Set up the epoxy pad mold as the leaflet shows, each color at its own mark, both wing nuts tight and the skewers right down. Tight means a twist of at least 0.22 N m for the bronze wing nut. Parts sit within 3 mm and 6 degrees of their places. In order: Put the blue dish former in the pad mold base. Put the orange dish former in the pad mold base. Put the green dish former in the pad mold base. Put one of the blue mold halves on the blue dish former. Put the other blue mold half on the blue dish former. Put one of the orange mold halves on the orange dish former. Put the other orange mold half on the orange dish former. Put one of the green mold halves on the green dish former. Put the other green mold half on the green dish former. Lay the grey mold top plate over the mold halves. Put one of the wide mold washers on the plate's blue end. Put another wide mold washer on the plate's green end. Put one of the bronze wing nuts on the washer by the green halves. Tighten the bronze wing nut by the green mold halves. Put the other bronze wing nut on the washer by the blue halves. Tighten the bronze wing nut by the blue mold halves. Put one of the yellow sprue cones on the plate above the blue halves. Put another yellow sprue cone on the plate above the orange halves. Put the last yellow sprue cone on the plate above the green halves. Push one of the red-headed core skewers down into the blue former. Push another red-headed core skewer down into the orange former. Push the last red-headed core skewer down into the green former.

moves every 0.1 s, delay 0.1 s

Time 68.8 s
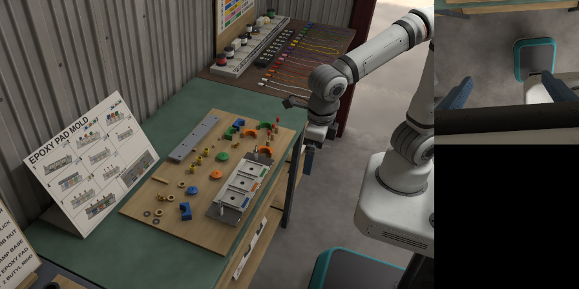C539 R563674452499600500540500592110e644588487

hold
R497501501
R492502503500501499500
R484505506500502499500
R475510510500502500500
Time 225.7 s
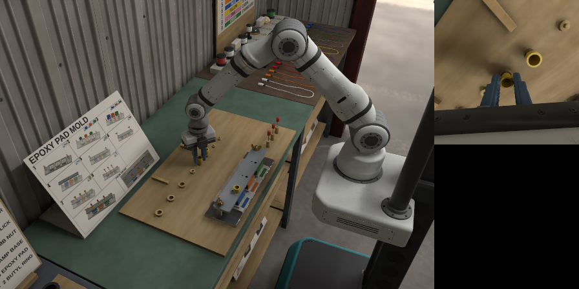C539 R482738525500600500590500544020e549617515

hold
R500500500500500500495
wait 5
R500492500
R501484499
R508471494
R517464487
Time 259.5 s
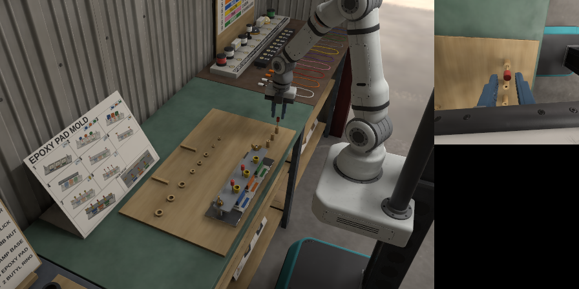C539 R558724573500600500595500470027e597594530

R500508500
R500505499
hold
hold
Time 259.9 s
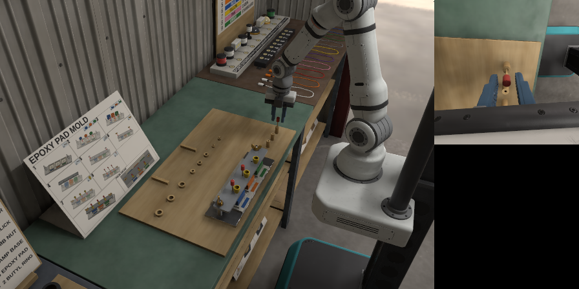C539 R558727573500600500595500470027e595594531

R500500500500500500482
hold
hold
hold
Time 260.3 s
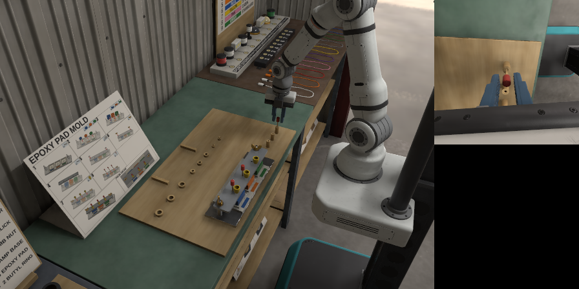C539 R558727573500600500595500470013e595594531

hold
hold
R501500500500500500496
hold
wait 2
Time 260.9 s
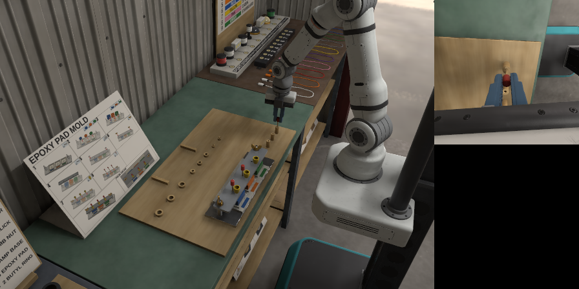C539 R558727573500600500595500469012e595594531

R500493500
R500485500
R499471499
R498461496
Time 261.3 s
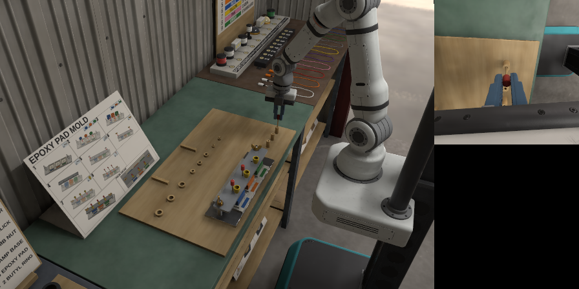C539 R558719572500600500595500470012e599592527

R493458487
R487463475
R481475464
R479486458
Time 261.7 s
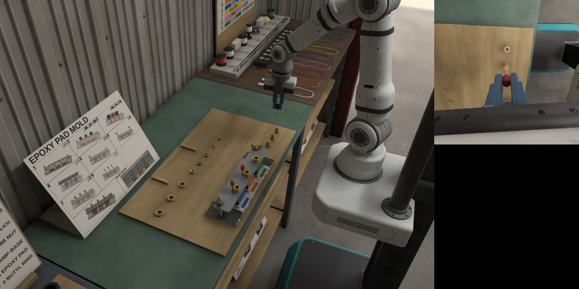C539 R553706563500600501595500469012e607589515

R478494455
R476498454
R476501453
R476501453
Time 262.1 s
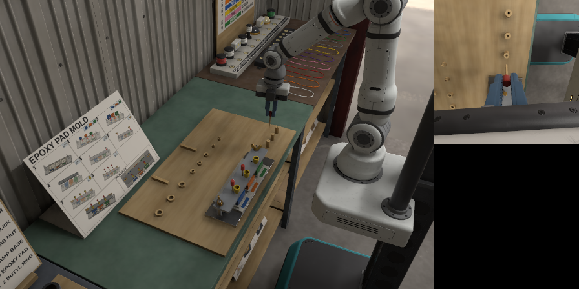C539 R544705544500600501595500470012e608588510

R476500453
R476500453
R476502454
R477503455
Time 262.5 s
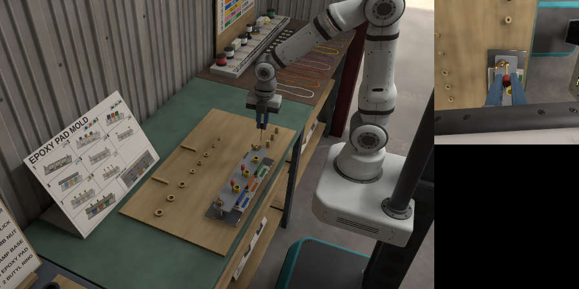C539 R535705525500600501595500470012e605589508

R480507460
R484511468
R490514482
R496513494
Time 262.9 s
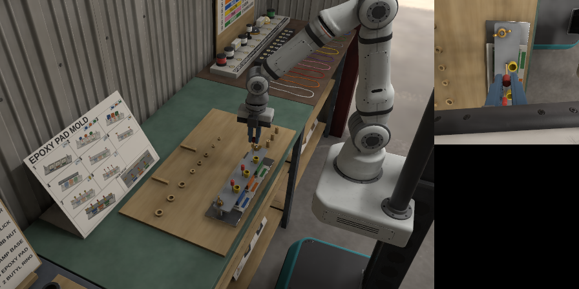C539 R528709512500600500595500470012e599590506

R500509500
R501503500500500500500
R500500500
hold
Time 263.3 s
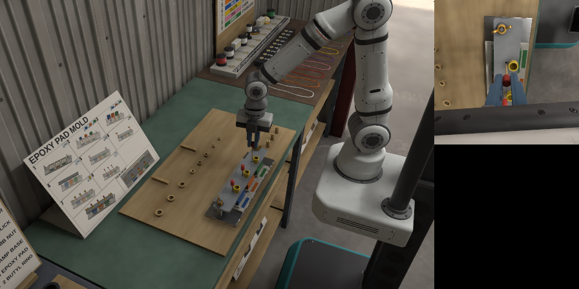C539 R528711512500600500595500470012e597590506

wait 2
R500501500
R500504500
R500506500
R500506500
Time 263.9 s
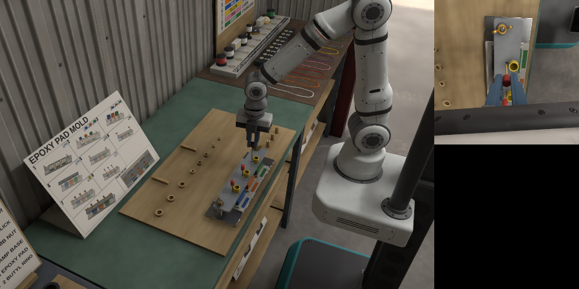C539 R528712512500600500595500470012e596590506

R500506500
R500506500
R500505500
R500505500
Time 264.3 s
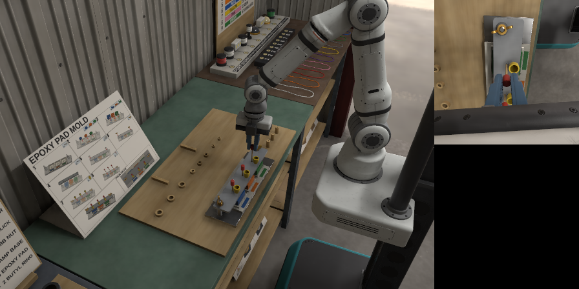C539 R528715512500600500595500470012e594591507

R500505500
R500506500
R500506500
R500506501
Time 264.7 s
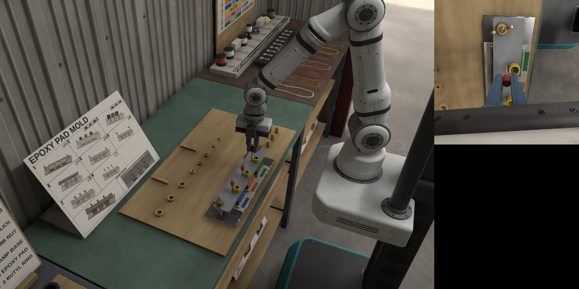C539 R528717512500600500595500470012e592591507

R500505501
R501505500
R500506500
R500506500
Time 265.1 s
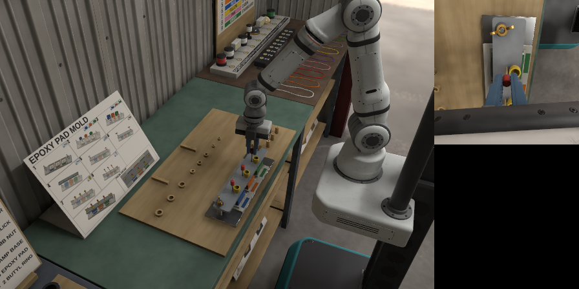C539 R528719512500600500595500470012e590592507

R500505500
R500505500
hold
R500500500
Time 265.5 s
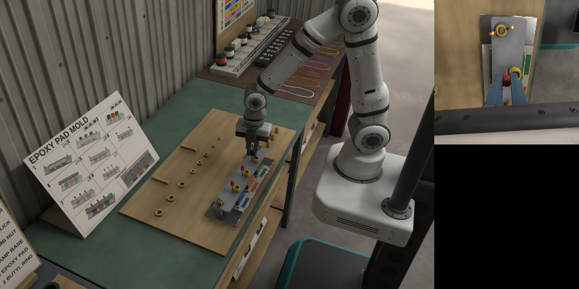C539 R528721512500600500595500470012e589592507

hold
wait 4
R500500500500500500515
R500500500500500500509
hold
